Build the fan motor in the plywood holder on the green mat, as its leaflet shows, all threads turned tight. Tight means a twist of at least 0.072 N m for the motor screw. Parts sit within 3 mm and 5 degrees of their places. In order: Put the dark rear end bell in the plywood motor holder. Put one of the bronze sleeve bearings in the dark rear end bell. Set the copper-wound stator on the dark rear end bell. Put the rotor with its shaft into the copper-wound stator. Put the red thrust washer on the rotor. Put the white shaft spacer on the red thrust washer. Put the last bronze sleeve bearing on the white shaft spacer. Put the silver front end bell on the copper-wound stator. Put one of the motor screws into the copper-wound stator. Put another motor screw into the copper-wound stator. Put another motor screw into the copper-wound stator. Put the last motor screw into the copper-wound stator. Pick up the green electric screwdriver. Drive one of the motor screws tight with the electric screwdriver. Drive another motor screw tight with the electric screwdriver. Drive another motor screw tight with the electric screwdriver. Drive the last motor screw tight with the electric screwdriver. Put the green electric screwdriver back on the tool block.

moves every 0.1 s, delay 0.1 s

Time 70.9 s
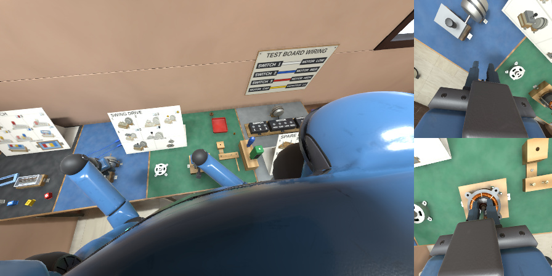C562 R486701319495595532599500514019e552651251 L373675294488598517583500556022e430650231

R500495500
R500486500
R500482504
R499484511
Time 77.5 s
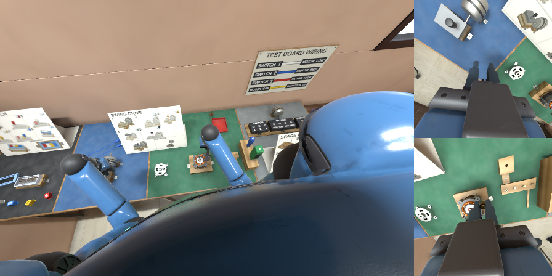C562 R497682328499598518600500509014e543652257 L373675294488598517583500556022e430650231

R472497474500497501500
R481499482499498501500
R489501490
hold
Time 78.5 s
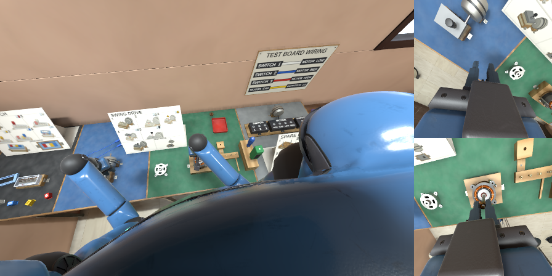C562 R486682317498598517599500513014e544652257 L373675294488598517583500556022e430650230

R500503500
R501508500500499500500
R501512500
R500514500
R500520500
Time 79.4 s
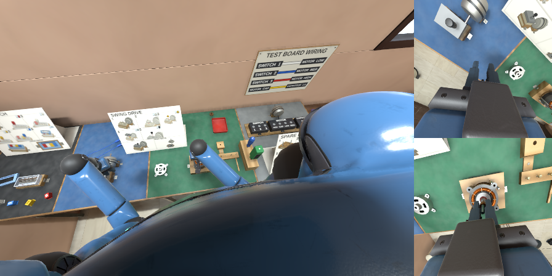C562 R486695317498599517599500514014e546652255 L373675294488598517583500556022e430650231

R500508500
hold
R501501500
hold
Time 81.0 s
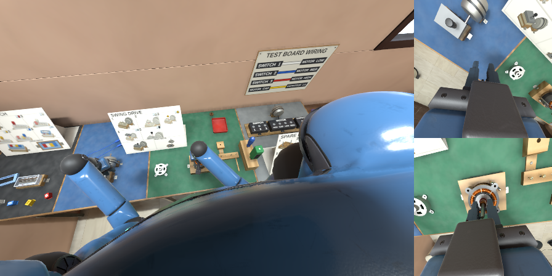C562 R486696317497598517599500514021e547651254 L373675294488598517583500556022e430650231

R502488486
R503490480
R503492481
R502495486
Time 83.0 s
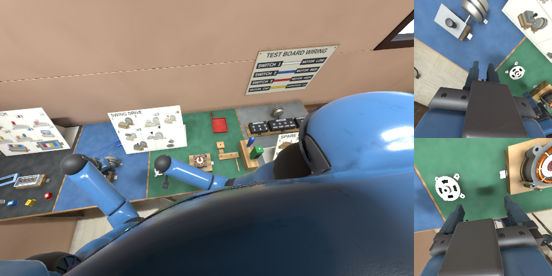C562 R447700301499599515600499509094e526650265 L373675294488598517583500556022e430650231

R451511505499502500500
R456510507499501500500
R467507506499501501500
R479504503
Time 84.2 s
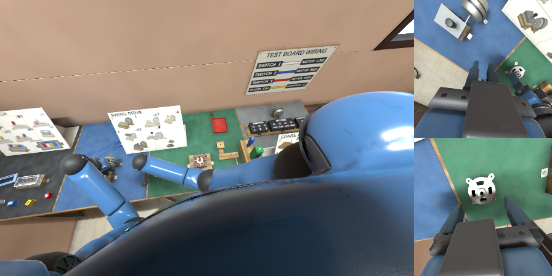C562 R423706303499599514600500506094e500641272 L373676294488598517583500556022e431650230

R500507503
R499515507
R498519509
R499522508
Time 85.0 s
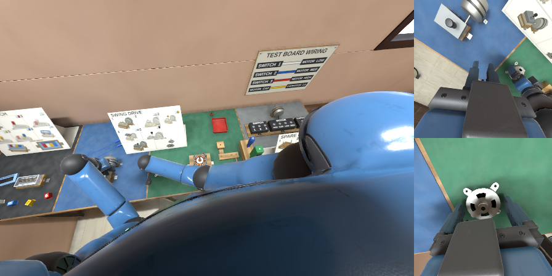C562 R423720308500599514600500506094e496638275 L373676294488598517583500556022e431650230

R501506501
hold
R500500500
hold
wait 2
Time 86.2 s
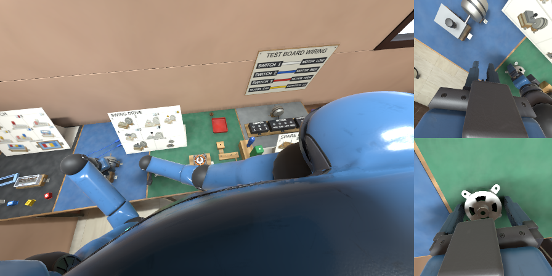C562 R423722308499599514600500506094e494637276 L373675294488598517583500556022e430650230

hold
R500500500500500500460
R500500500500500500460
R500498500500500500490
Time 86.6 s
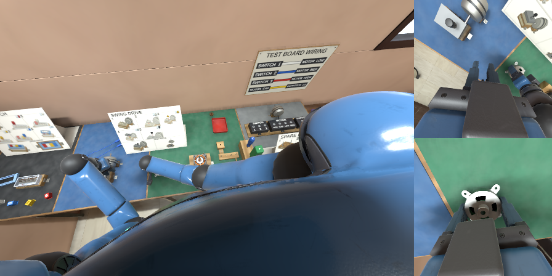C562 R423722308499599514600500506075e494637276 L373675294488598517583500556022e430650231

R500490500500500500490
R501479500500500500490
R505472500
R511469501
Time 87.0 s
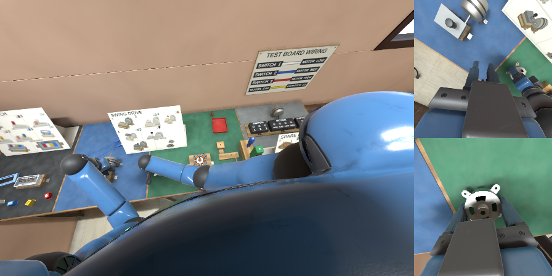C562 R423718308499599514600500506075e496638275 L373676294488598517583500556022e431650230

R522470503500499500500
R532472505
R539472506500499499500
R543471507500498499500
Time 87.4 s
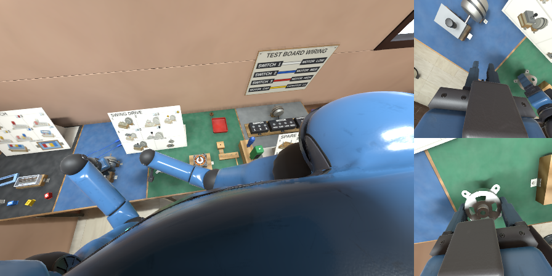C562 R432704309498599514600501507075e507644273 L373676294488598517583500556022e431650231

R544470507
R544470507500499499500
R544472507
R545474507500499499500
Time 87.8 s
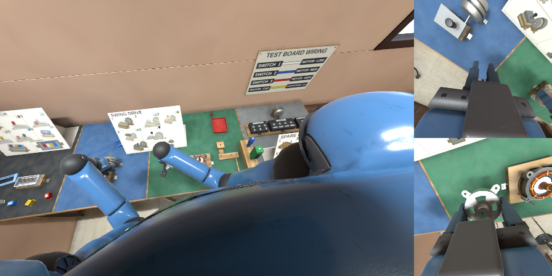C562 R450691312498599513600501509075e522649269 L373675294488598517583500556022e430650230

R548477508500498499500
R549482508
R548490508501499499500
R544497507501499499500
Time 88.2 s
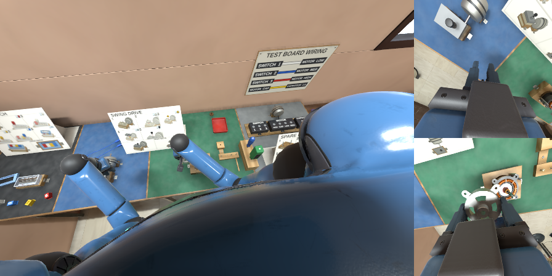C562 R471681315498599513599501511075e534651265 L373676294488598517583500556022e431650230

R533501505500499499500
R520503503
R509502502
hold
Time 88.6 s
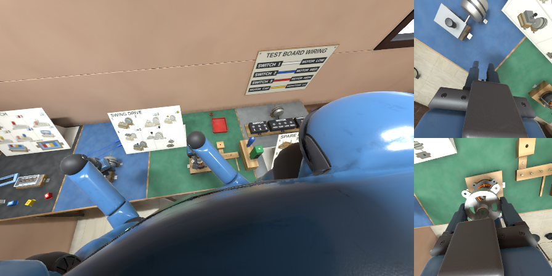C562 R485681317498599513599500513075e541652259 L373675294488598517583500556022e430650231

hold
R500500500
hold
hold
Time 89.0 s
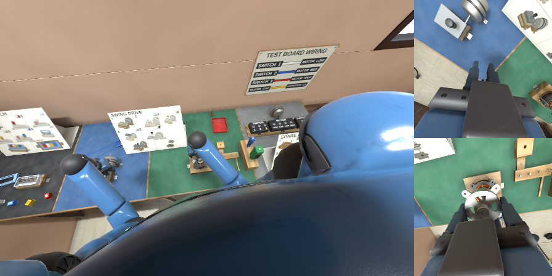C562 R486681317499599513599500513075e542652259 L373676294488598517583500556022e431650230

R500508500
R500516500
R501516500
R501513500
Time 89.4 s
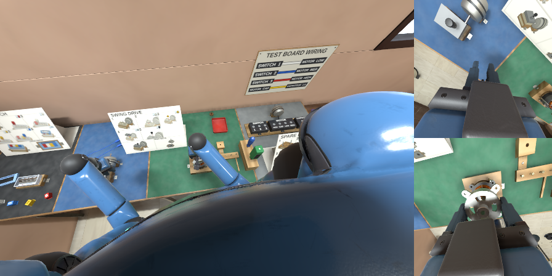C562 R486685318499599513599500513075e543652258 L373675294488598517583500556022e430650230

R500516500
R500521499
R500522499
R500520500
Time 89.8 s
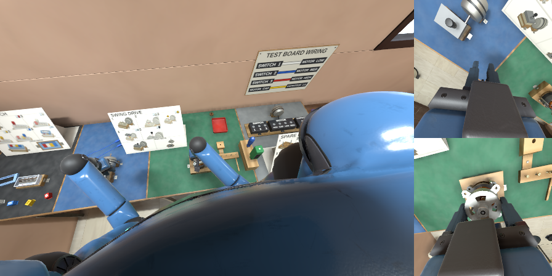C562 R486694317499599513599499513075e544652257 L373675294488598517583500556022e430650230

R500516500
R500512500
R500509500
R500508500
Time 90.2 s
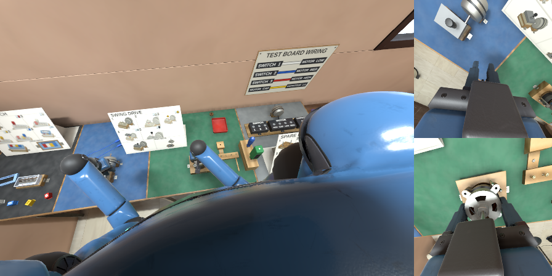C562 R486700318499599513599500513075e545652256 L373675294488598517583500556022e430650231

hold
hold
R500501500500500500519
hold
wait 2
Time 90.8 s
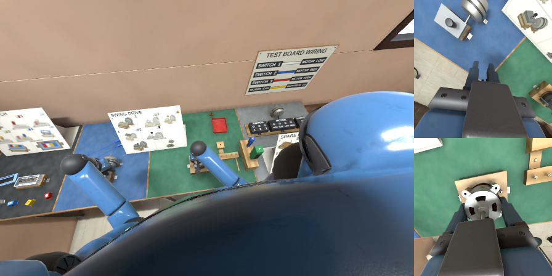C562 R486702318498599514599500513075e546652256 L373675294488598517583500556022e430650231

hold
hold
R500498500
R500488500
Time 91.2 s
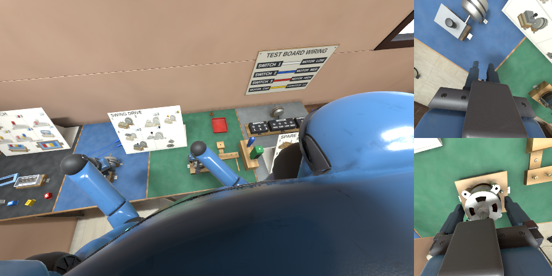C562 R486702318499599514599500513094e546652255 L373676294488598517583500556022e431650230

R500478500
R500477500
R500482500
R500490500
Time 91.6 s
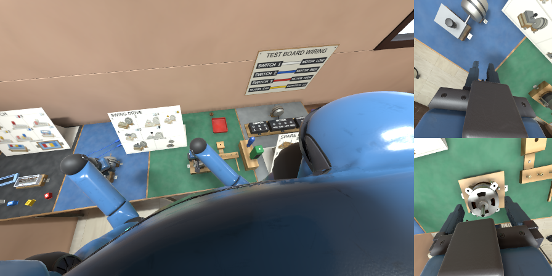C562 R486695318498599514599500513094e545652256 L373675294488598517583500556022e430650231

hold
hold
hold
R503498489499501501460
R506497478498502502460
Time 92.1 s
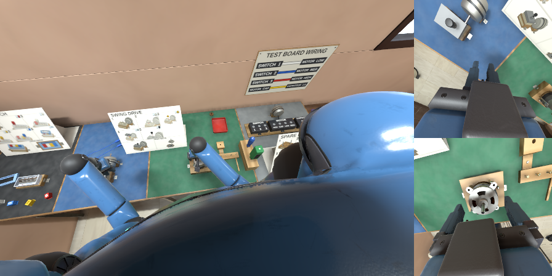C562 R486692318498599514599500513094e545652256 L373675294488598517583500556022e430650230

R511497475498504502460
R516498478497505502460
R523500487497505502460
R530503499498506501460
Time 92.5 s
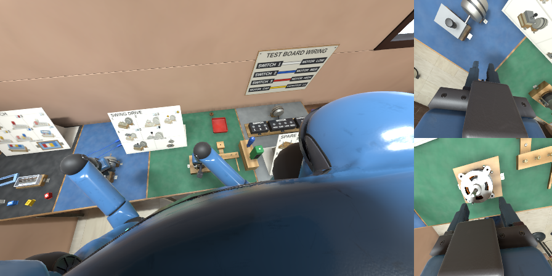C562 R491691308496599510600503507063e552651250 L373675294488598517583500556022e430650231

R535509513498506501470
R537514524497506500500
R536518532497506499500
R532521537497506498500
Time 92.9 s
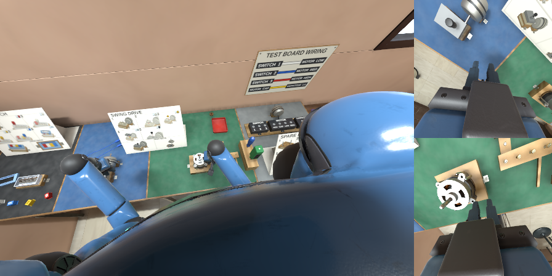C562 R506695312495600507600505498018e552650243 L373675294488598517583500556022e430650231

R528522539496506497500
R523521537496505497500
R516516528498504497500
R510510518
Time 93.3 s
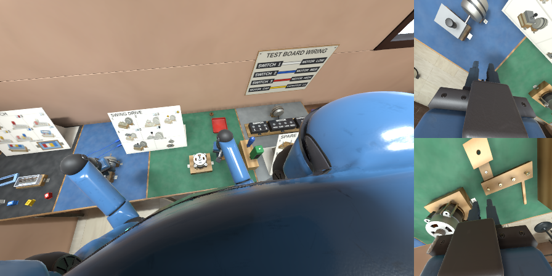C562 R518704328498600501599502489018e544651252 L373675294488598517583500556022e431650230

R504504509500501499500
hold
R500499500
hold
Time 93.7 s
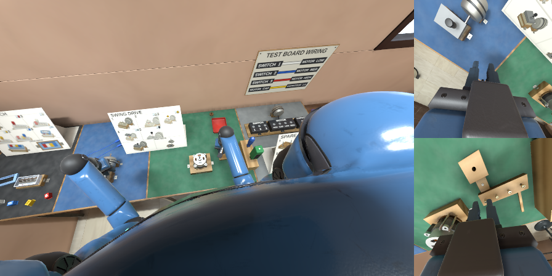C562 R521707333499600500599501487018e542652256 L373675294488598517583500556022e430650230

hold
hold
hold
R502511497
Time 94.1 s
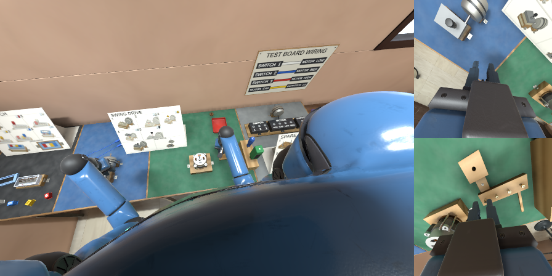C562 R521707333500600500599500487018e543652256 L373675294488598517583500556022e430650230

R503522495
R502523496
R501519498
R501511499
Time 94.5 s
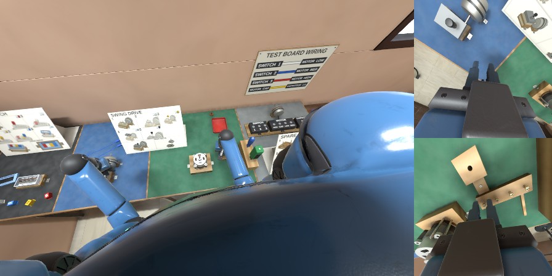C562 R522714332500600500599500487018e543652255 L373675294488598517583500556022e430650231

hold
hold
hold
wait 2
R500500500500500499482
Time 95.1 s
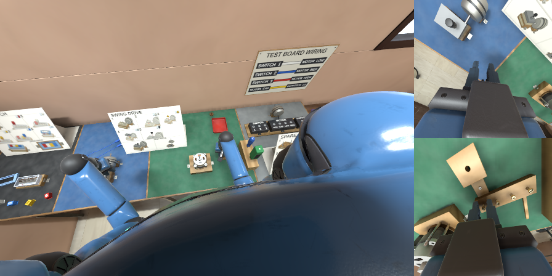C562 R522717331500600500599500487018e543652254 L373675294488598517583500556022e430650231

hold
R500499500500500500500
R500499500
R500500500
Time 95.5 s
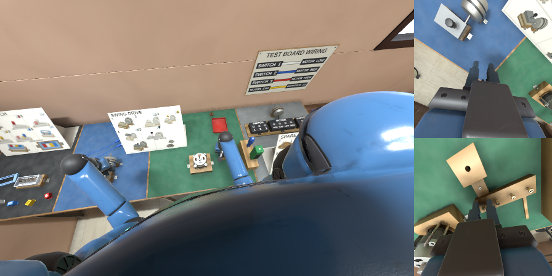C562 R522717331500600500599500487013e543652254 L373675294488598517583500556022e430650230

hold
R500499500
R500490500
R500481500
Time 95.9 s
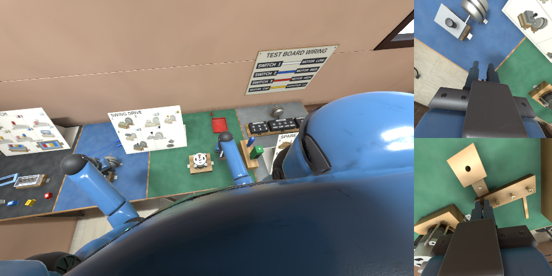C562 R522716331500600500599500487008e543652254 L373675294488598517583500556022e430650231

R499475499
R496472499500501500500
R490474498500506500500
R483477498499512500500
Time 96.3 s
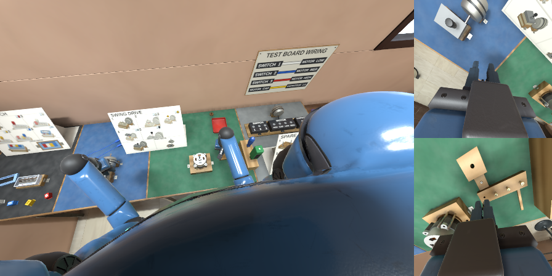C562 R521706331500600500599500486008e543652254 L373675294488598517583500556022e430650230

R478478498499515500500
R475479498500516500500
R472482497500517501500
R469486496500517501500
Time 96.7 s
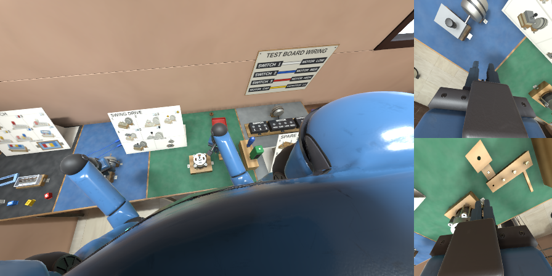C562 R512697330501600500594499466008e542652258 L373675294488598517583500556022e430650230

R469491496500516501500
R471496496499514500500
R477498497499510500500
R485499498500506501500
